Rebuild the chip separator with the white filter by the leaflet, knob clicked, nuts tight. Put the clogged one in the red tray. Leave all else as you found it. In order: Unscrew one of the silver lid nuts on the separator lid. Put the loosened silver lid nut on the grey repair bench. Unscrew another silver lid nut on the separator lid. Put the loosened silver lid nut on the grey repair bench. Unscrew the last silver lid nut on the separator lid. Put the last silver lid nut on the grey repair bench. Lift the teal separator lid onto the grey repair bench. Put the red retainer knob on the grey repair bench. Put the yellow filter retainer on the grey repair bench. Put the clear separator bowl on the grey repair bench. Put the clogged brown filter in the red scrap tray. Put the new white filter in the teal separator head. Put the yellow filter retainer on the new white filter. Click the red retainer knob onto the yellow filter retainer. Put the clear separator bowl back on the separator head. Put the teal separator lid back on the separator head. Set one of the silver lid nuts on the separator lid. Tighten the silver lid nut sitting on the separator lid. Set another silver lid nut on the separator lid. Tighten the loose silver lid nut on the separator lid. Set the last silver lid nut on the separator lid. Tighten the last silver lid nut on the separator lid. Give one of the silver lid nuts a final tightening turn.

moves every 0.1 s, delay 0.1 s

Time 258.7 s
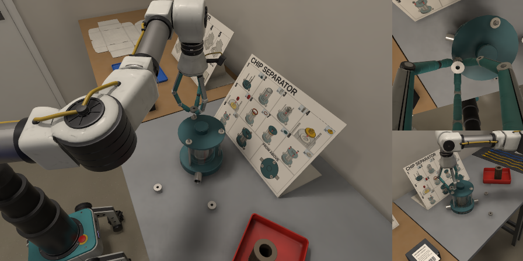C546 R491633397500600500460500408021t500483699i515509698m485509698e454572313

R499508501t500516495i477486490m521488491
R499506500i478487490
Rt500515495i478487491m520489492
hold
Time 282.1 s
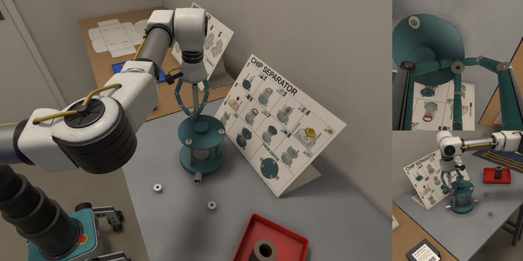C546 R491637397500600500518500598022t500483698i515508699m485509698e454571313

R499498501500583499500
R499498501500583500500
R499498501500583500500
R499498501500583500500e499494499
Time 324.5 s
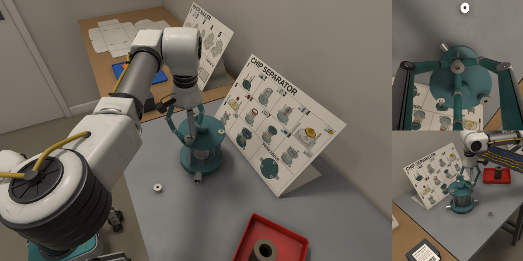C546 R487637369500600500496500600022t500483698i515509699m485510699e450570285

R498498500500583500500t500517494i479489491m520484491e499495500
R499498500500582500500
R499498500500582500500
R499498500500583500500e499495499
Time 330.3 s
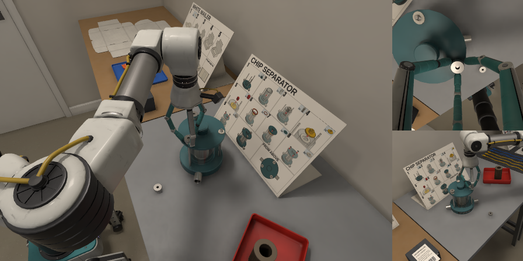C546 R487637369500600500429500430027t500480700i518510700m483510700e451572285

Rt500510497i489494496m511494496
Rt500514495i484491494m517490493
Rt500512496i486492495m515491494
R498498500500504500500t500512496i486492495m516490494
R498498500500523500500t500512496i485491494
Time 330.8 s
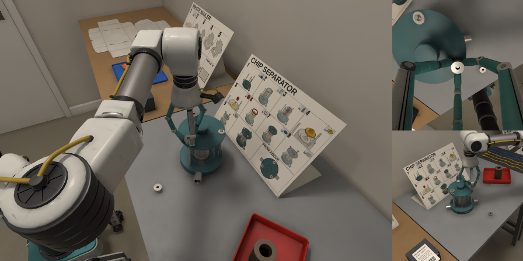C546 R487637370500600500428500431022t500483699i515509699m484509699e451573285

R498498500500546500500e500499500
R498498500500564500500i484492494
R498498500500573500500e499496498
R498498500500576500500
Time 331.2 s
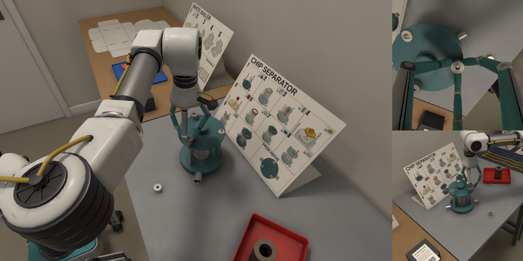C546 R487637369500600500402500480022t500483699i516508699m485509699e451572285

R498498500500577500500
R498498500500577500500t500513496i483492494m517490493e500498500
R498498500500577500500t500515495i482491493m518489492
R498498500500578500500t500516494i479490492m521487491e500496501
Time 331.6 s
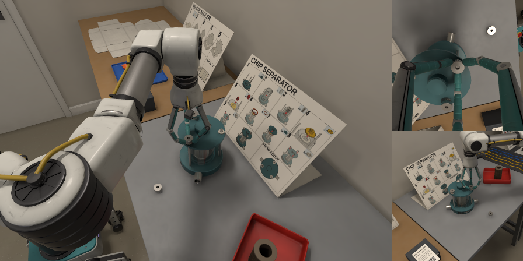C546 R487638369500600500419500559022t500483699i515509699m484509699e451571285

R498498501500578500500t500518494i477488491m523486490
R498498501500578500500
R498498501500578500500t500517494e500497499
R498498501500578500500
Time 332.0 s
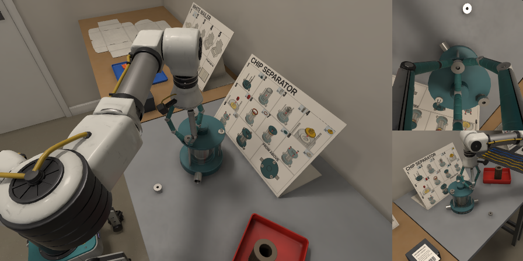C546 R487638369500600500500500600022t500484698i515509699m485509699e450570285

R498498501500577500500e499494500
R498498501500577500500
R499498501500577500500
R499498500500578499500e499496499
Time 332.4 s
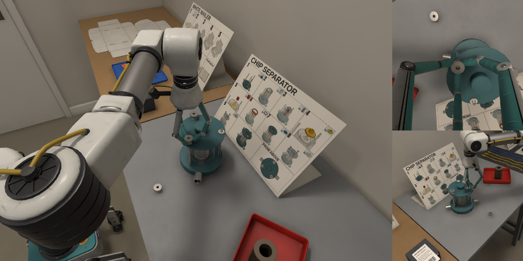C546 R487638369500600500574500567022t500483698i515509699m485510699e450569285

R499498500500578499500
R499498500500578500500i476489490
R499498500500578500500t500511497i483494494m515489494e499495499
R499498500500578500500
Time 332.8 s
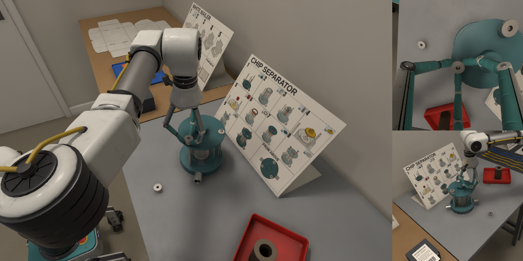C546 R487638369500600500600500500022t500483698i516508699m485510699e450568285

R499498500500574500500t500512496i481494493
R499498500500555500500t500515495i479493492m518487492
Rt500512496i482495494m514489494
Rt500513496i481494494m516488494
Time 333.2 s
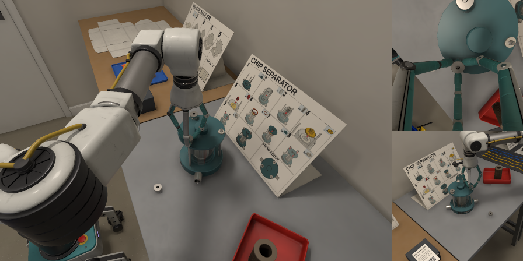C546 R487638369500600500580500440022t500483699i516508699m485509699e450566285

Rt500515495i479493492m518487492
Rt500517494i476491491m520486491
Rt500518494i475491490m522485490
R498498500500502499500
R498498500500512499500
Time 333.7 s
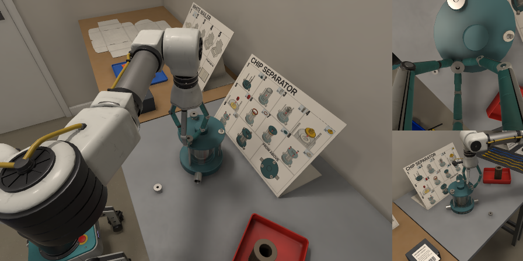C546 R487638370500600500577500437022t500483699i516508699m485509699e450566285

R499498500500521500500
R499498500500521500500
hold
hold
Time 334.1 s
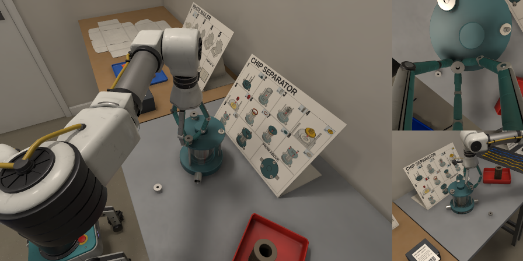C546 R487638370500600500565500424022t500483699i516508699m485509699e450567285

hold
hold
hold
R499498500500512500500e499496499
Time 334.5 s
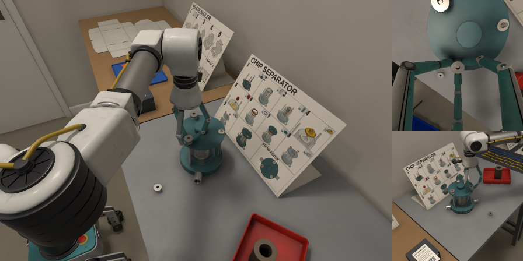C546 R487638370500600500562500422022t500483699i516508699m485509699e450567285

R499498500500521500500
R499498500500521500500i475492490m521484490
hold
hold
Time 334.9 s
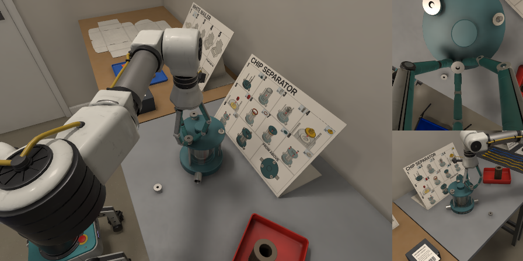C546 R487638370500600500547500412022t500483699i515508698m485509699e450565285

hold
hold
R498498500499501500500
hold
